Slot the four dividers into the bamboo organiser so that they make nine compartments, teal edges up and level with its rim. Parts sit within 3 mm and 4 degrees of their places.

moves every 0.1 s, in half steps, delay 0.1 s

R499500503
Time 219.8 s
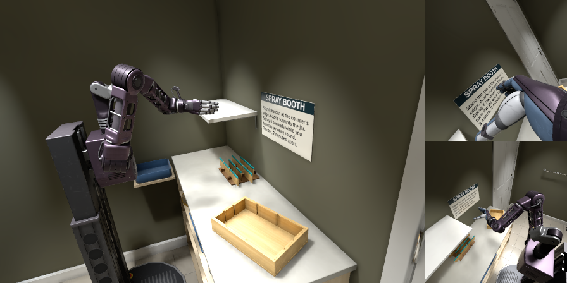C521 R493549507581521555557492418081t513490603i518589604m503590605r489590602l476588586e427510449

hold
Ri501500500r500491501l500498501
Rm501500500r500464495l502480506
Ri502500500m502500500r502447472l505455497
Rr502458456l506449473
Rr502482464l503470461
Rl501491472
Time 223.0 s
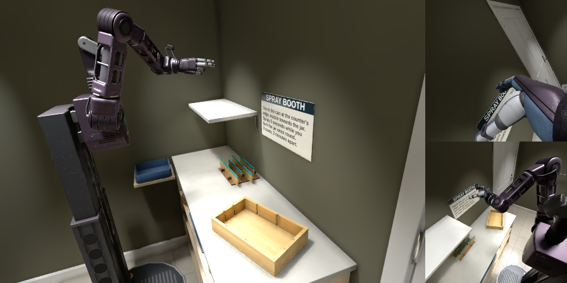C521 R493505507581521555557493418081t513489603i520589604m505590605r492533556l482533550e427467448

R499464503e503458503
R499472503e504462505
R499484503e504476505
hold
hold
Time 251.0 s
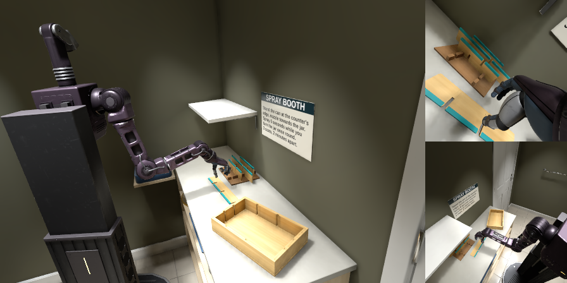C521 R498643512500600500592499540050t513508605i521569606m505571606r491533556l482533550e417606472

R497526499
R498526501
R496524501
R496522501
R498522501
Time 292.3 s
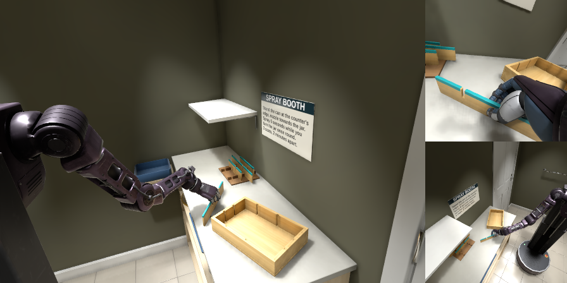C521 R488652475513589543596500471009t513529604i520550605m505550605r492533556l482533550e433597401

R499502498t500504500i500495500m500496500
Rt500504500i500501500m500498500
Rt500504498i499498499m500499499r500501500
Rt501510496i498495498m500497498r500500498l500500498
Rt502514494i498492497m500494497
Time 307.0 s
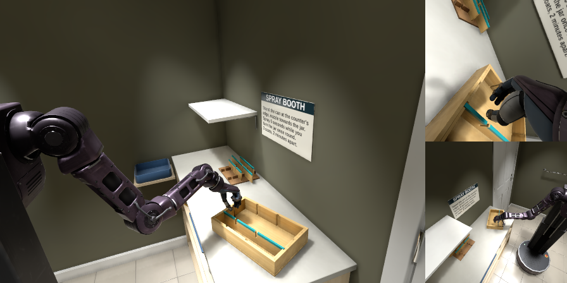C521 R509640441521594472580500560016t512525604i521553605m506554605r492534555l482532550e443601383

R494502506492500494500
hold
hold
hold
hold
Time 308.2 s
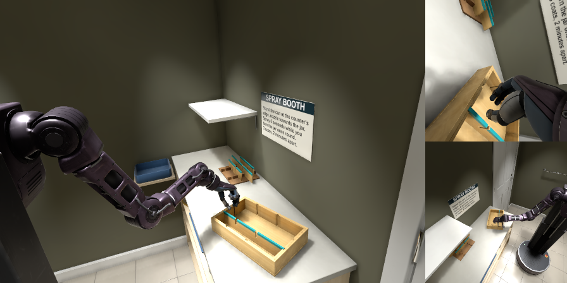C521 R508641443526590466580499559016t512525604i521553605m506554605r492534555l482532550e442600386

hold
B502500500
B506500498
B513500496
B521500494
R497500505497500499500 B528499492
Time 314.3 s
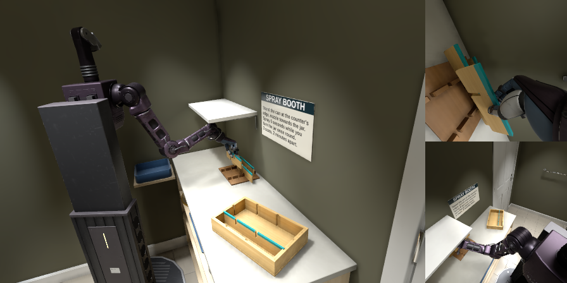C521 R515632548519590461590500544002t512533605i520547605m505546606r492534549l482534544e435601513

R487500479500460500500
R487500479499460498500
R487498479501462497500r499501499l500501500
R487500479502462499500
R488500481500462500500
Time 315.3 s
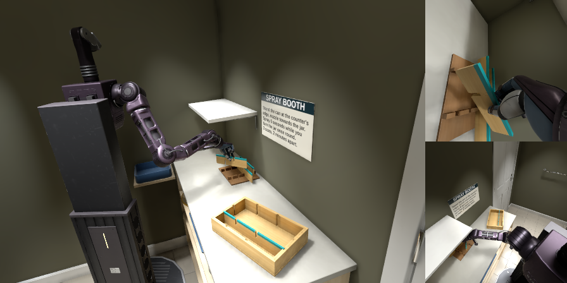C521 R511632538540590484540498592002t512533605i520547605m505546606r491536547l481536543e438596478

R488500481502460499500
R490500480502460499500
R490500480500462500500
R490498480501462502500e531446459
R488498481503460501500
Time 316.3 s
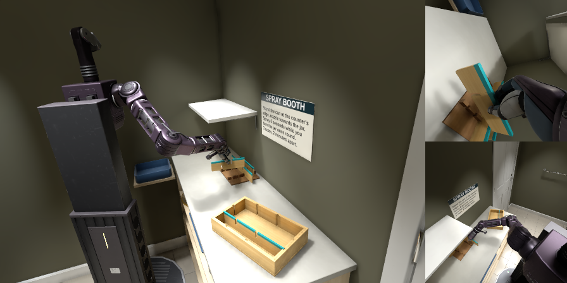C521 R506632528541590515472497596002t512533605i520547605m505546606r491536547l481536543e450573457

R490498482502460499500
R490500480500460500500
R490500480500460500500
R490500482500460500500
R491498484500462500500
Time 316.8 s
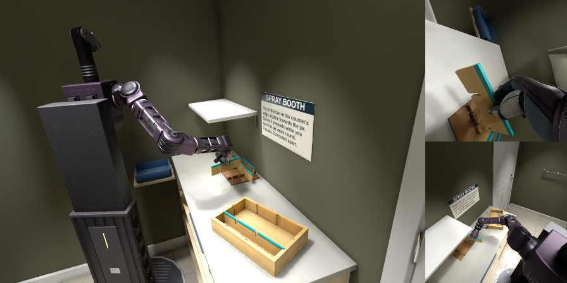C521 R504632523533590530440496580001t512533605i520547605m505546606r491536547l481536543e452573458

R491498484500462500500e528484515
R493498483501462502500e531482518
R493500485501466502500e529486520
R495500491500474500500e522488516
R495498497498484501500e516488510
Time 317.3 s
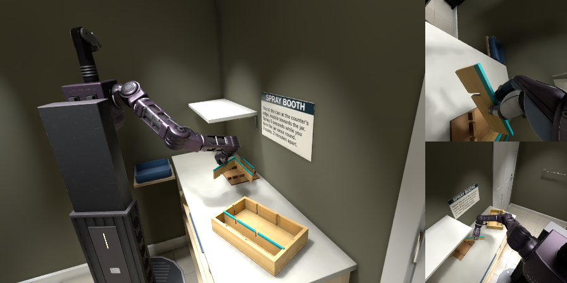C521 R502632518521590539418494556001t512533605i520547605m505546606r491536547l481536543e458570462

R496498499
hold
hold
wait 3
R497500505
R497500505499500498500
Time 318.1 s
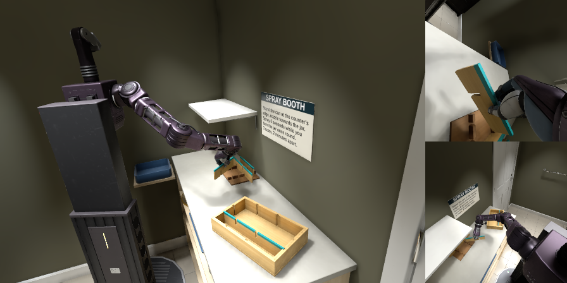C521 R502632518518590539415494552001t512533605i520547605m505546606r491536547l481536543e460568463

hold
hold
B499500499
B493497493
B481491483
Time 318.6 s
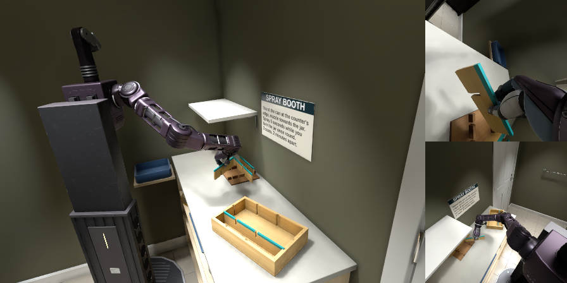C521 R502632518519590539415495553001t512533605i520547605m505546606r491536547l481536543e460568463

B468485471
R503500489 B457480460
B450477453
B447476451
B448476451
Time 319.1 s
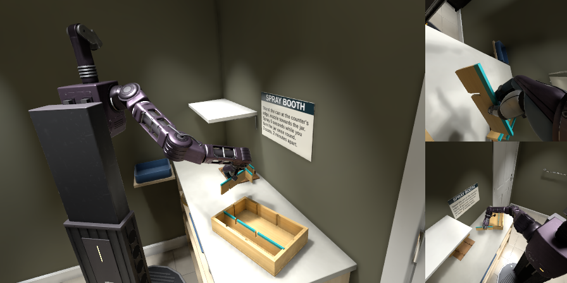C521 R513633477524590536423495564001t512533605i520547605m505546606r491536547l481536543e464568433

B452479455
B461483463
B472487474
B485493486
hold
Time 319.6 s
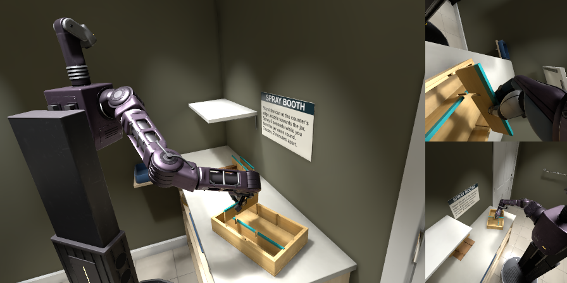C521 R517632433529590533433495574001t512533605i520547605m505546606r491536547l481536543e463568394

hold
hold
hold
hold
hold
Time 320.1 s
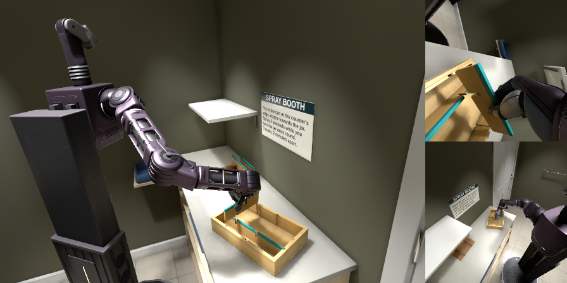C521 R517632434529590532433495574001t512533605i520547605m505546606r491536547l481536543e462568393

hold
hold
R497504509498498494500
R496508514496496489500
R495510512497496490500
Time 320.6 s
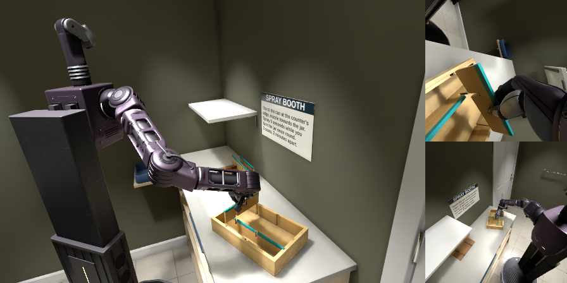C521 R517633435531589532432497573001t512533605i520547605m505546606r491536547l481536543e462569392

R496510508
R499508504
hold
R499502503
hold
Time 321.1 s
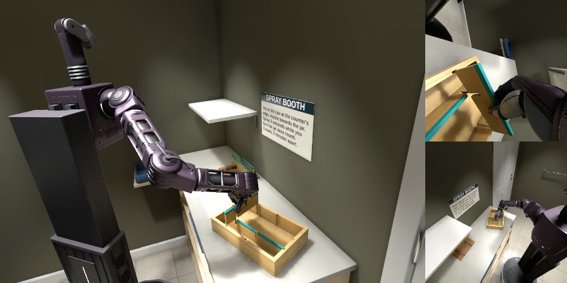C521 R517635436533589532431500572001t512533605i520547605m505546606r491536547l481536543e461570393

hold
hold
R499500503
R497504505
R497506505
R497508503
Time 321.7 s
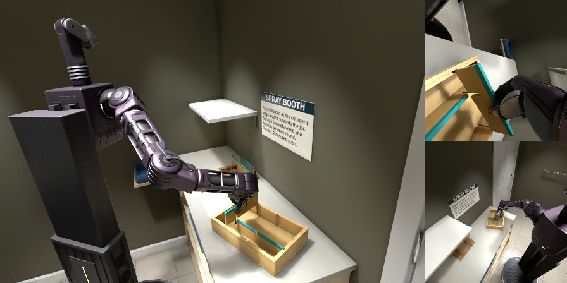C521 R517636436533589532431500572001t512533605i520547605m505546606r491536547l481536543e461570393

R499510503
R499512503
R499514503
R499514503
hold
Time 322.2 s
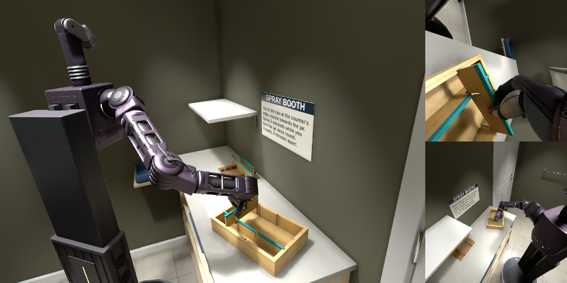C521 R517639436533589532431500572001t512533605i520547605m505546606r491536547l481536543e462572395

R499502503
hold
hold
R499512503
R499526503502500499500
R499534503
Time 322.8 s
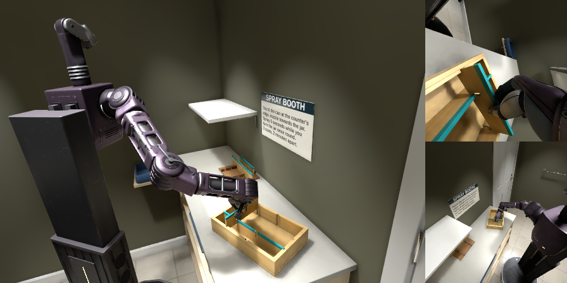C521 R517642436533589532431500572001t512533605i520547605m505546606r491536547l481536543e462573396

R497534505
R497530503
R499522503
R498514501
R499508503t501512496i499493498m500493497
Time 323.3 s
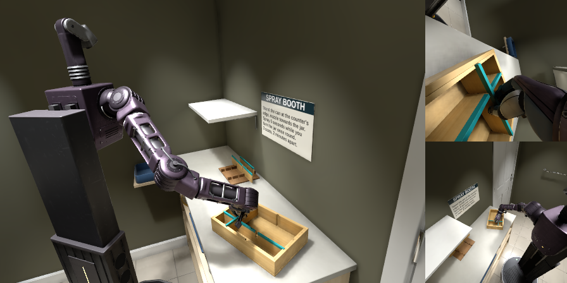C521 R517650436533588533431499572001t512533605i520547605m505546606r491536547l481536543e463577401

R499504503t500504499i499498499m500498499
R499502503t500499500i500501500m500501500
Rt500497500i500504500m500503500
Rt500495500i500505500m500505500
Rt501493499i500507499m500507499r500500503l501498502
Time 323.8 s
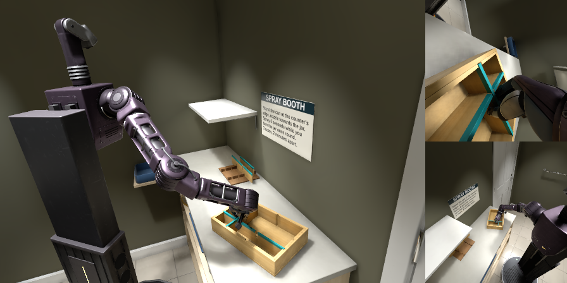C521 R517651436534588533431499572007t512530605i520549606m505549606r491536547l481536543e464578402

Rt501495500i500504500m500505500r500499503l500499502
Rt501498500m500502500r500498506l500499503
Rr500500503l500499502
Rr500500503l501498503
Rl501499503
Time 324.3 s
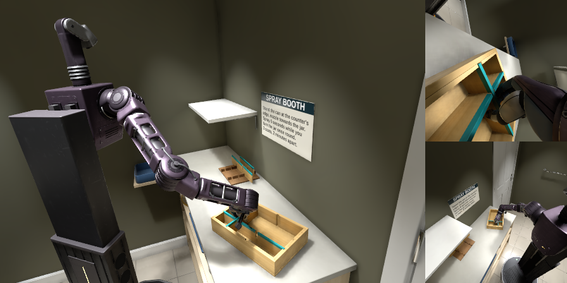C521 R517651436533588533431499572017t513525605i520554606m505554606r491535553l482533547e464578402

Rr500500502l501499502
Rl500500502
Rr500500501
R497488503
R497466503r500499501
R499450509498506501500
R502444520500518500500e482474462
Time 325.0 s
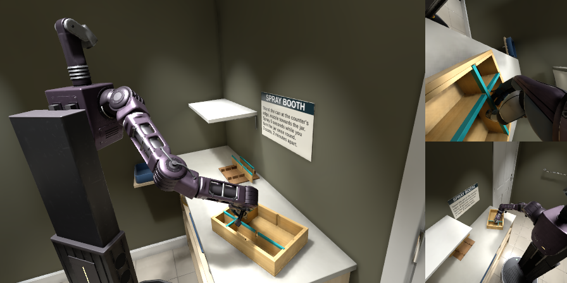C521 R517646436534588532431500573017t513525605i520554606m505554606r491534555l482532550e463577400

R504456539500536500500
R505474557498550501500
R508488573498558501500
R510494581500562500500
R511496582500564500500
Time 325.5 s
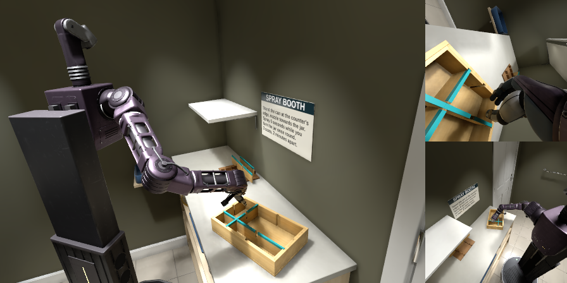C521 R519639448542589516464501593017t513525605i520554606m505554606r491534556l482532550e457574393

R509496585500562500500e506518521
R510496587502562499500e486560548
R513496588502562499500e464596580
R514496586502564499500
R515498583499564498500
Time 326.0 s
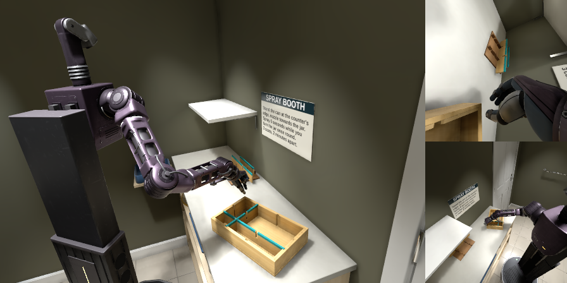C521 R523638469544589492518500598017t513525605i520554606m505554606r491534556l482532550e454584402

R515502581497564499500
R515504581498564501500
R515504581500564500500
R515506581500564500500
R513508577498562501500e502500644
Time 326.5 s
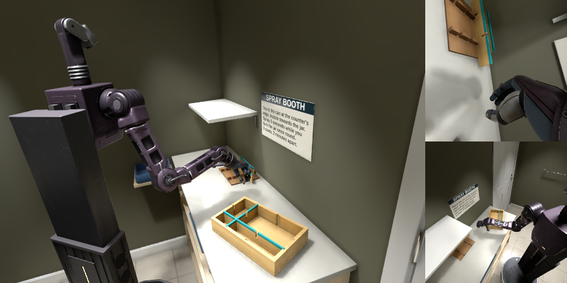C521 R526639489533590470568500573017t513525605i520554606m505554606r491534556l482532550e446603438

R512508574498562501500e515482631
R512506559498554501500
R509504541499540498500
R502502520499524498500
R498500507
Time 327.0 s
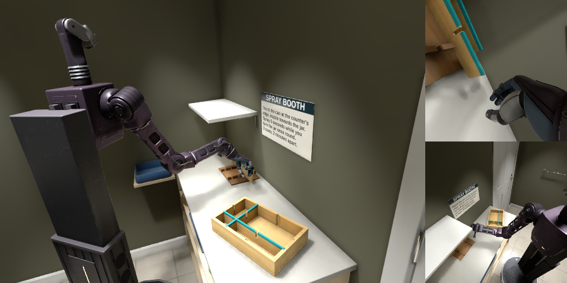C521 R529640504516590459594500535017t513525605i520554606m505554606r491534556l482532550e449599469

hold
hold
hold
hold
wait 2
R499498496
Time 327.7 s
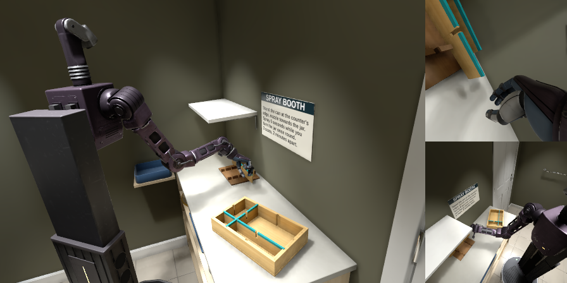C521 R529640504515590458594500533017t513525605i520554606m505554606r491534556l482532550e449599471

hold
hold
hold
B501500500
B507503500
B519508500
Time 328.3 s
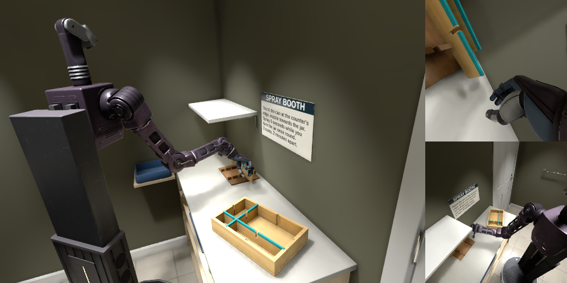C521 R529640504515590458594500533017t513525605i520554606m505554606r491534556l482532550e449599471

B533514501
B544519501
R498502513498500501500 B550521501
B554522501
B554523501
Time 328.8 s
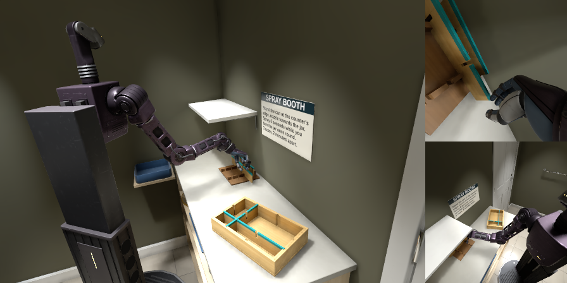C521 R527640525515590458594500534017t513525605i520554606m505554606r491534556l482532550e447599491

B548521501
B540517501
B529512501
B517507500
hold
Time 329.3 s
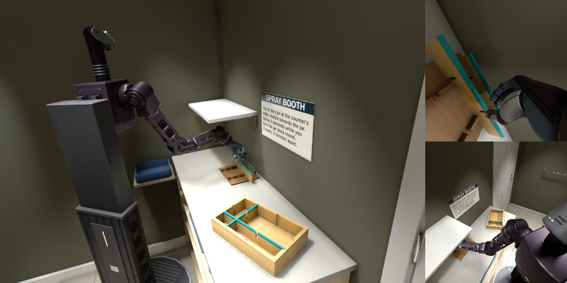C521 R525641552515589458594500534017t513525605i520554606m505554606r491534556l482532550e445599518

hold
hold
hold
hold
hold
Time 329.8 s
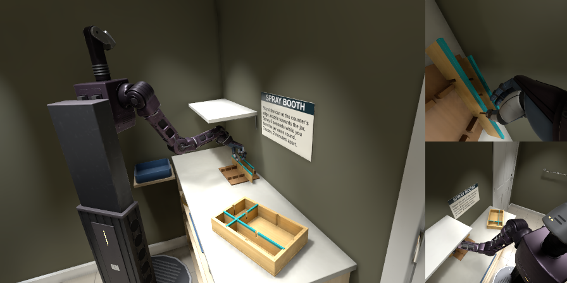C521 R525640552515590458594500534017t513525605i520554606m505554606r491534556l482532550e445599519

hold
hold
R499512498
R502528499502502499500
R503536501
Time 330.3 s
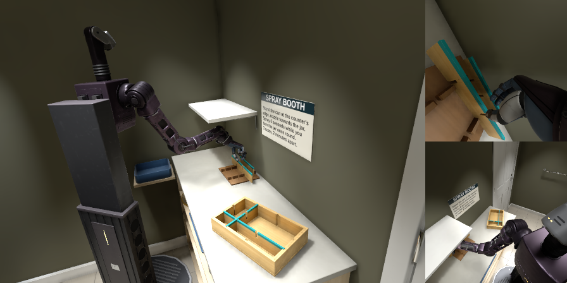C521 R525641552515590458594500534017t513525605i520554606m505554606r491534556l482532550e445599519

R500538500t500506500i500494500m500494500
R498532501
R497520499t500506500i500494500m500494500
R498510501t500506500i500494500m500494500
R497506499t500506500i500494500m500494500
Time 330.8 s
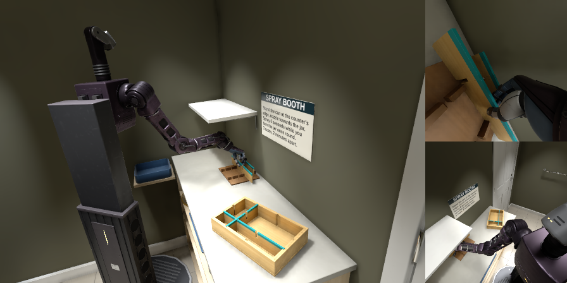C521 R526650553514590459594500533006t513530605i520548606m505548606r491534556l482532550e447598520

Rt500505499i499498499m500498499
Rt501511496i498496498m500496497r500500498l501501499
Rt502517492i498494496m499494495l501500498
Ri499492497m499493496r500500497l501500498
R498498501i499492497l501500498
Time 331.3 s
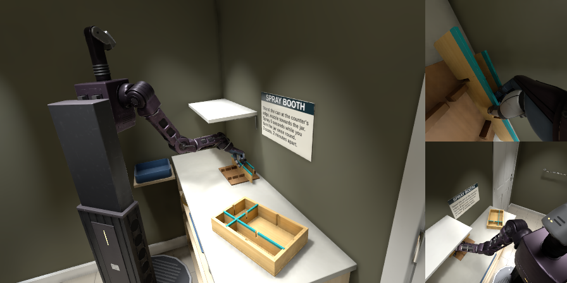C521 R526651553514590459594500533002t512532605i520547606m505546606r491534554l482533549e447598520

Rt502515494r500500498l501500498
Rr500500498l500500498
R498496501
Rr500500498l500500498
R496496501
Rr500501498l500501498
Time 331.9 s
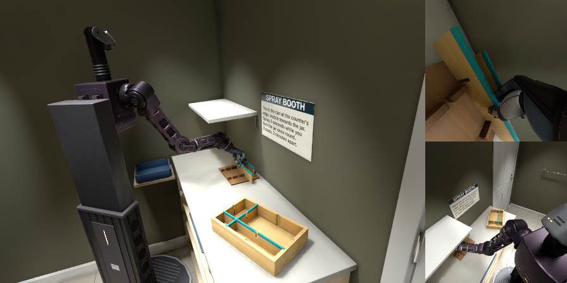C521 R526651553515590459594500533002t512533604i521546606m505547605r492533550l482533545e447598520

R498498501
hold
R497486499t503515495r500501499l500501499
R497466499
R497440499
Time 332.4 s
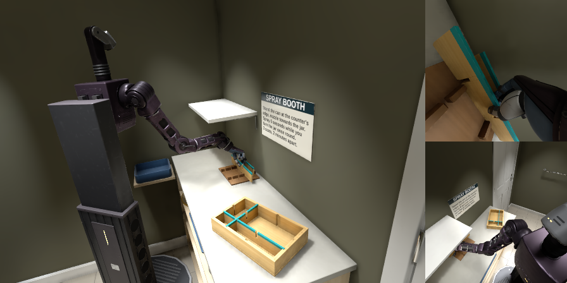C521 R526649553515590459594500533002t513532605i521546606m505546605r492535548l482534543e447598520

R497416499
R497414490t502515494r500501499l500501500
R499434471500498500500
R501462443500494500500
R503484415500492500500
